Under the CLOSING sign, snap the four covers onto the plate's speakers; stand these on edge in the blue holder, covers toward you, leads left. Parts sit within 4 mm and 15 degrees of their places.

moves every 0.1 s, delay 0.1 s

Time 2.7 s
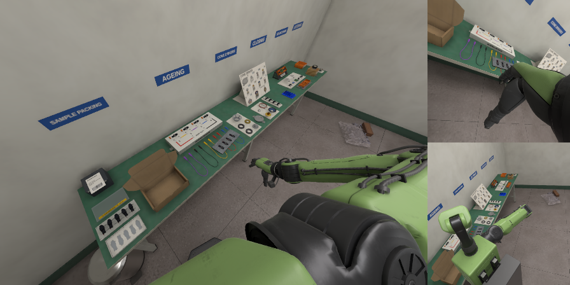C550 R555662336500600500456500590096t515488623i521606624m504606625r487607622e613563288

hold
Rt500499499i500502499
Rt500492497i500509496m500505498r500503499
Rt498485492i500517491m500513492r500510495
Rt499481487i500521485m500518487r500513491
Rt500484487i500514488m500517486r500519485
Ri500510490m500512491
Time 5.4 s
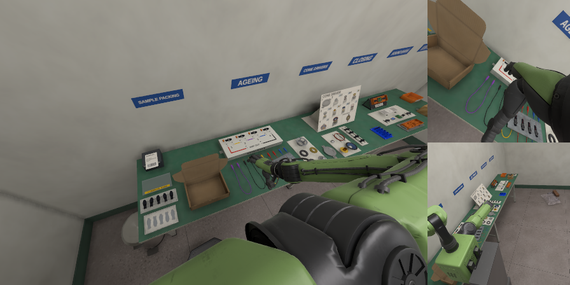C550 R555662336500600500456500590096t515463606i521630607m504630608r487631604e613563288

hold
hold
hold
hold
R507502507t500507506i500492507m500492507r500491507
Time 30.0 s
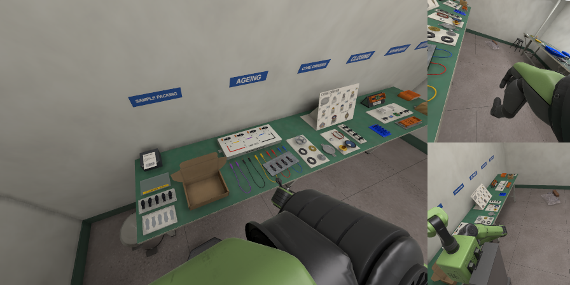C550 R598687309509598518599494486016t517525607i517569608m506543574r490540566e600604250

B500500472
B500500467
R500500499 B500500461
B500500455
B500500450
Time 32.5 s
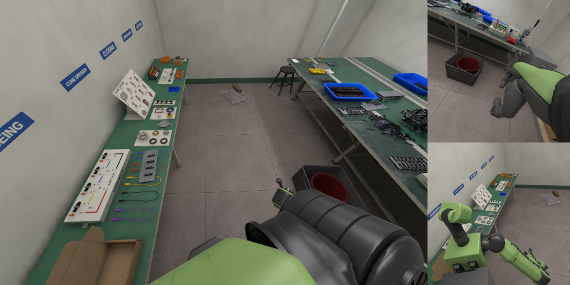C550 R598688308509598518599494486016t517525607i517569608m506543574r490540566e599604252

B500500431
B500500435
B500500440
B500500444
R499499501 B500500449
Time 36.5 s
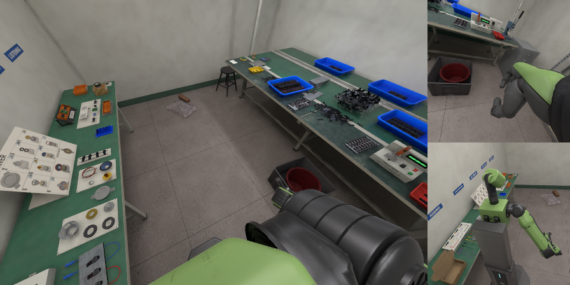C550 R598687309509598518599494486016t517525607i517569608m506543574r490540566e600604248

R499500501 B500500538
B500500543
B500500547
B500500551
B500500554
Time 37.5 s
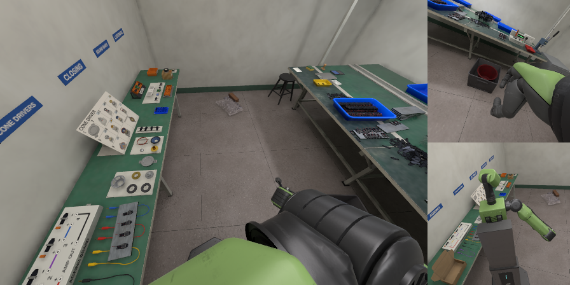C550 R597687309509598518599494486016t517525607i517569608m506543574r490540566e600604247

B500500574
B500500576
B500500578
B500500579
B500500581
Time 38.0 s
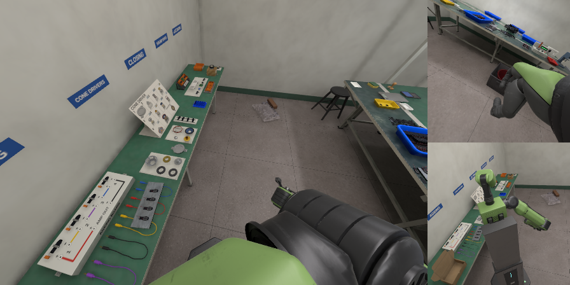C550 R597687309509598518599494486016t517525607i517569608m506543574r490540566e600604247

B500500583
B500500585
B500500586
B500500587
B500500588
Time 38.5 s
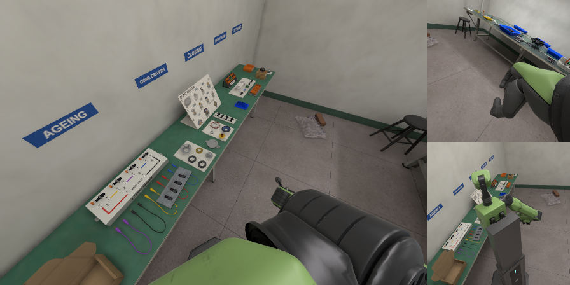C550 R597687309509598518599494486016t517525607i517569608m506543574r490540566e600604246

B500500588
B500500588
B500500588
B500500587
B500500586
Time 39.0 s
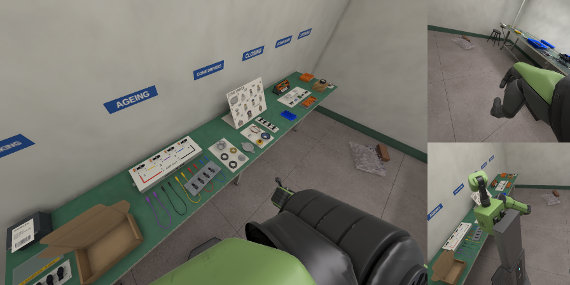C550 R597687309509598518599494486016t517525607i517569608m506543574r490540566e600604246

B500500585
B500500584
B500500583
B500500581
B500500579
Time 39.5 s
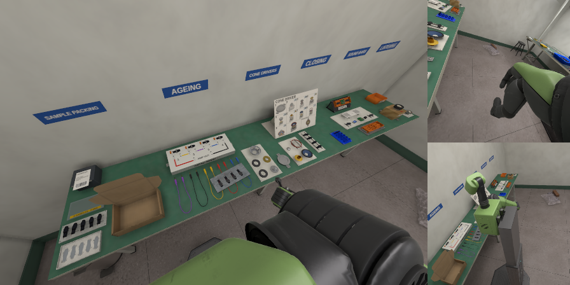C550 R597687309509598518599494486016t517525607i517569608m506543574r490540566e600604247

B500500577
B500500574
B500500571
B500500568
B500500566
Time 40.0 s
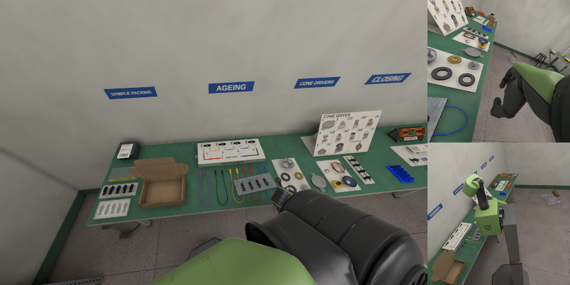C550 R597687309509598518599494486016t517525607i517569608m506543574r490540566e600604247

B500500563
B500500559
B500500556
B500500552
B500500548
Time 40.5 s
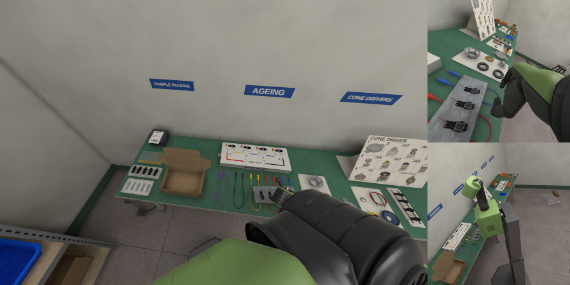C550 R597687309509598518599494486016t517525607i517569608m506543574r490540566e600604248

R500500499 B500500544
B500500540
B500500535
R500500500 B500500531
B500500527
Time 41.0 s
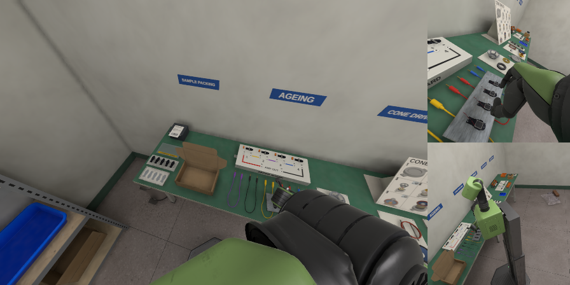C550 R598687309509598518599494486016t517525607i517569608m506543574r490540566e600604248

B500500522
B500500518
R501500499 B500500513
B500500509
hold
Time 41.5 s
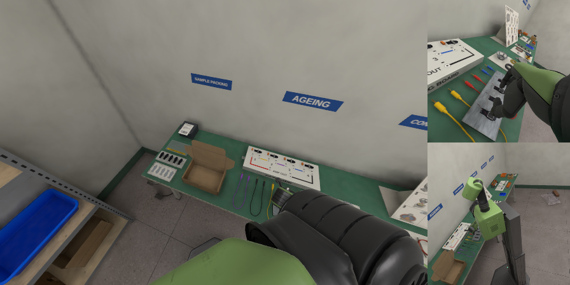C550 R598687309509598518599494486016t517525607i517569608m506543574r490540566e600604249

hold
hold
R508506496501501500500
R517513493501502500500
R526519489502503500500
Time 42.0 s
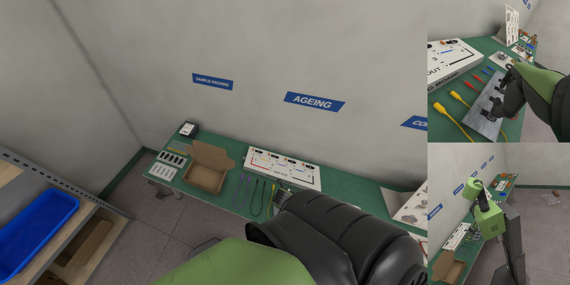C550 R600689308509598519599494485016t517525607i517569608m506543574r490540566e600604249

R531524486503503501500
R534526484503503502500
R533525484502504501500
R527520487502504501500
R519514492
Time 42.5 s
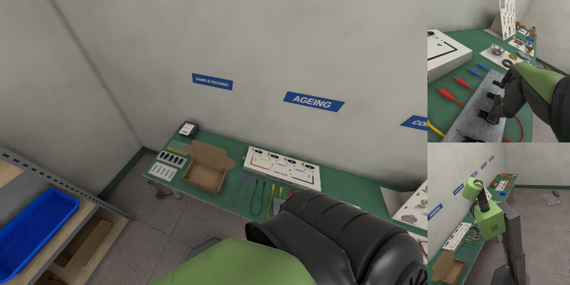C550 R617702301508597522598497478016t517525607i517569608m506543574r490540566e600603247

R510507496
R504503499
hold
hold
hold
hold
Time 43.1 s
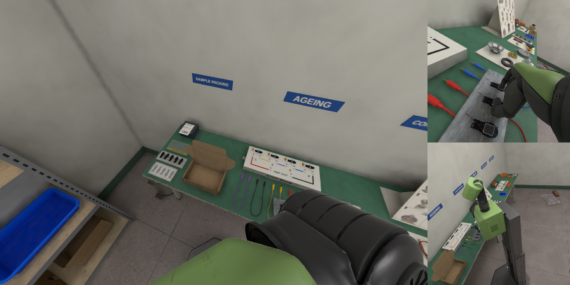C550 R621705299508597523597497477016t517525607i517569608m506543574r490540566e600604247

hold
R507500498500498500500
R514499497499495500500
R518499496499494500500
R516499497499495500500
R510499498499496500500
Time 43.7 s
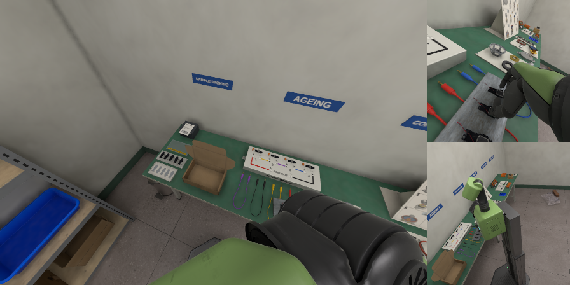C550 R627705298506597522599497484016t517525607i517569608m506543574r490540566e601601247

R505499499
hold
R500500500
hold
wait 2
R500505499
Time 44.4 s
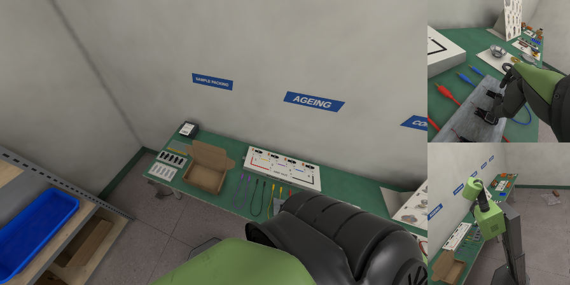C550 R629705298506597522599497486016t517525607i517569608m506543574r490540566e603600247

R500511498498501500500
R500513497497501500500
R499512498
R499508498499501500500
R500505499
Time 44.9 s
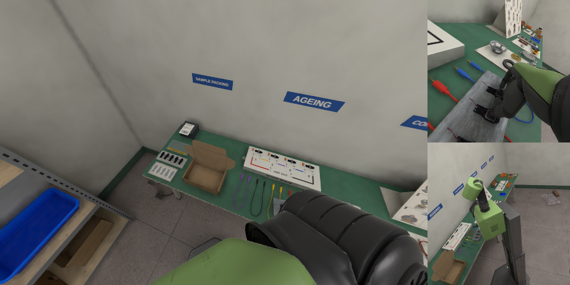C550 R629709297505598519599497485015t518526606i517569608m506543574r490540566e600604248

hold
R505503505499500499500t496498501
Rt495498502
Rt494497502
Rt496504502i500494501
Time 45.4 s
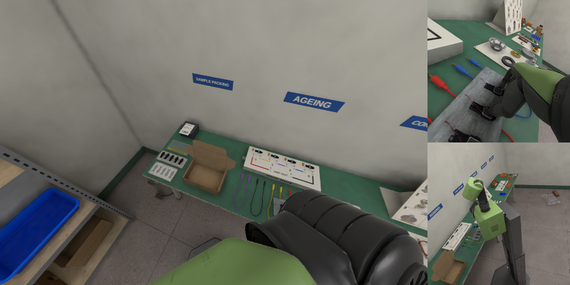C550 R628710296504598519599499485014t521526605i517568607m506543574r490540566e600605247

Rt497504501i501490501
Ri500498501
Rt496503501i500504501
Rt495500500i500499500r500500499
Ri500497500m501500498r500500497
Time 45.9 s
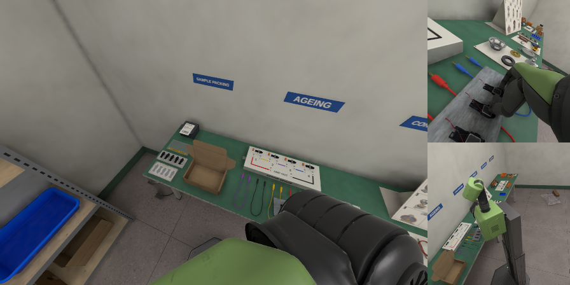C550 R628710295503598520599500485009t522530606i518564607m506543574r490540566e600605247

Rm501500497
Rt495501500m500500497r500500497
Rt496501500i500498500m500500497r500500497
hold
hold
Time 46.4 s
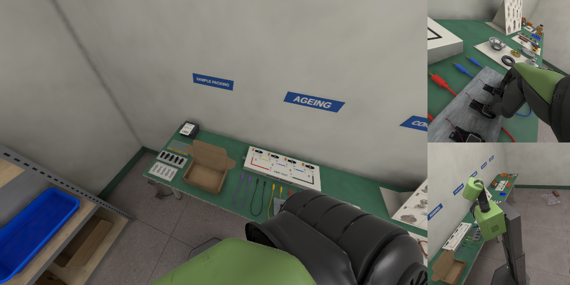C550 R628710296503598520599500485008t522529605i518562607m506543570r490540562e600605247

R509498507
R509494507499500497500
R508492507499498497500
R505491505499496498500t499501500i501497499m500501499r500501499
R502492501499495500500
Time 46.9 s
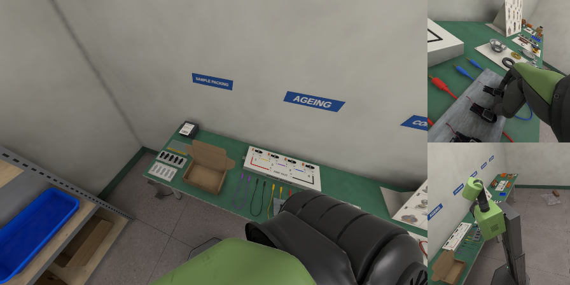C550 R628709296504598519599498486008t518530606i518562607m507543569r490540561e599603247

R500493500499494501500
R501495501499494501500t500502499i500498500
R502497501498494501500
R501498502498493501500
R500498502499493502500
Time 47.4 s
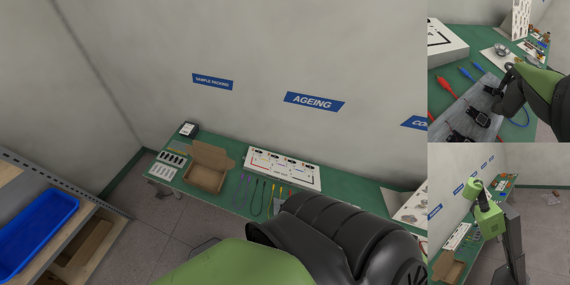C550 R629706296502599517600499497008t519530606i518562608m507544568r490541560e603600246

R501498501499494502500
R501499501499494501500
R501499501498493501500
R501500501498493502500
R501500501499494502500
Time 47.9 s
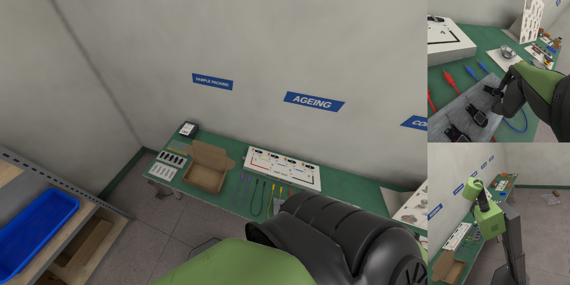C550 R629706297497599514600502509008t519530606i518562608m507544568r490541560e605597247

R501499501499493501500
R501499502498490502500
R502500504498487503500
R504500504498485503500
R504500504498484503500
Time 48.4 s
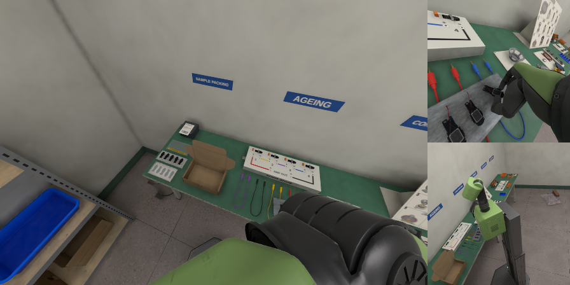C550 R630706298491599510596506526008t519530606i518562608m507544568r490541560e607594247

R504500505498483503500
R503500505499483503500
R503500505499483503500
R503500505500482503500
R504500506501482503500
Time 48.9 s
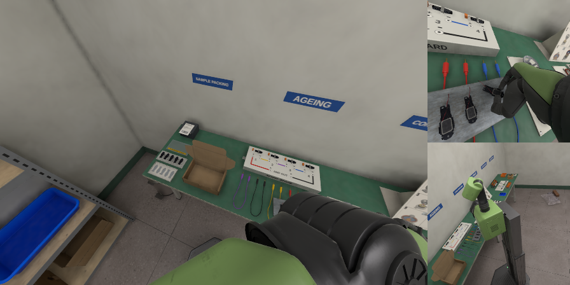C550 R631706300483599503583512555008t519530606i518562608m507544568r490541560e608592249

R504500505502482502500
R504500505503482502500
R503500505504482501500
R503501505505482501500
R503501504506484500500
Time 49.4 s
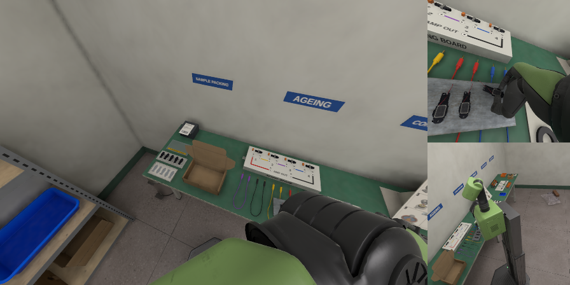C550 R633706303479598500559513580008t519530606i518562608m507544568r490541560e607595251

R502500502504490500500
hold
hold
hold
R500501501501499499500
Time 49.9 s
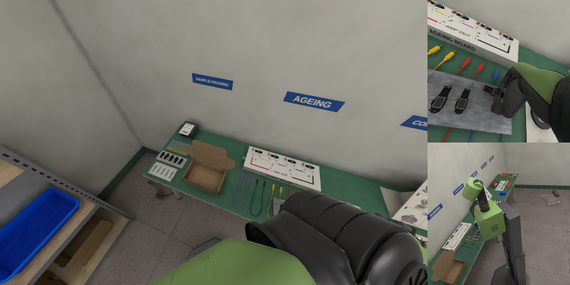C550 R634706304478598502545509589008t519530606i518562608m507544568r490541560e605598253

R501502501502497499500
R501502501502496499500
R501503501503496499500
R501503501503496499500
R501503501503496499500
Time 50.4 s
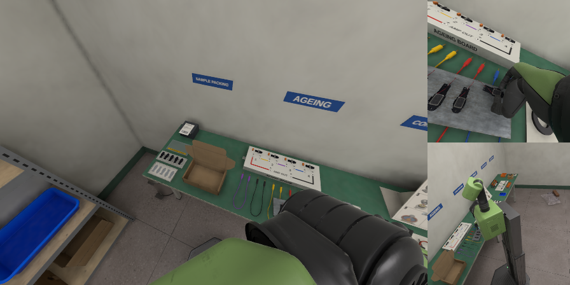C550 R635707305480598504540504592008t519530606i518562608m507544568r490541560e603601254

R502502502504496499500
R501503502504497499500
R501505500502499498500
R500506499501500498500
R500504500
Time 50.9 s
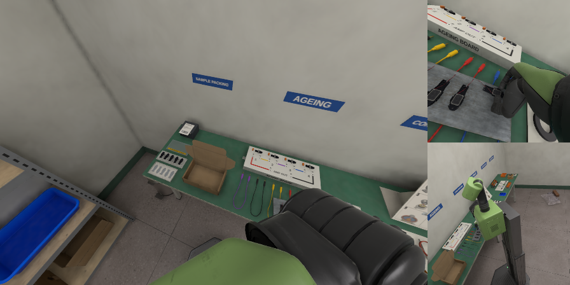C550 R635709305482598509535498594008t519530606i518562608m507544568r490541560e598606257

Rt499501500i500496499
hold
R500501500500500500500
Ri501496498
hold
Ri501497499
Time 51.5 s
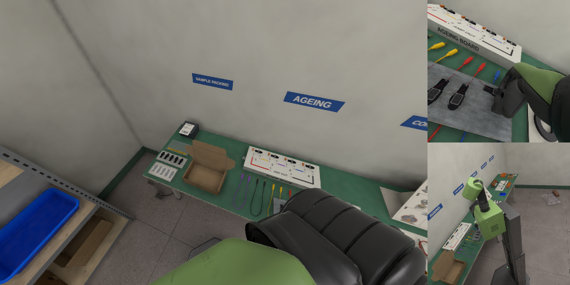C550 R636710306483598509536497593007t518531606i518562608m507544568r490541560e597608259

Ri500499500
Rt500499500i499501500
Rt500497500i499502500
Rt500495502i500503500
Rt500495501i500504500
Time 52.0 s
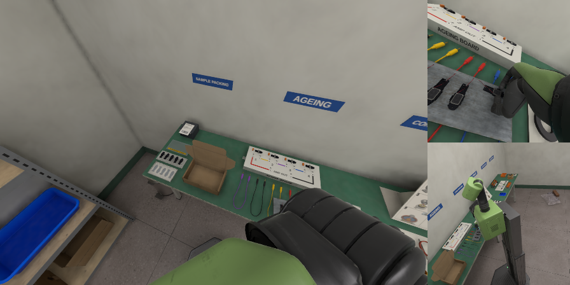C550 R636710305483598509536497593010t518529606i518564608m507544568r490541560e597608259

Rt499497500i499505499m500500503r500499503
Rt499497499m500500504r500499504
Ri500501500m500500504r500499504
Rt499499500m500500503r500500503
Rt500501500
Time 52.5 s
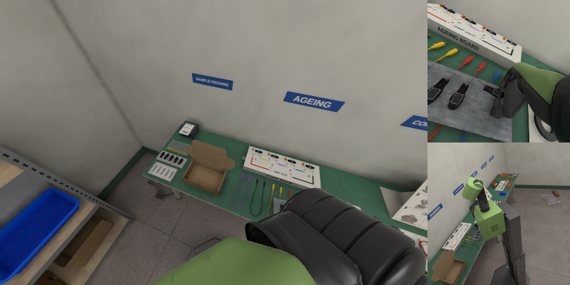C550 R635710305483598509536497593017t517524606i517569608m507544573r490540565e597608258

hold
R500498500
R499490500498499502500
R497482499495499504500
R496486498494504505500
R495494498494510503500
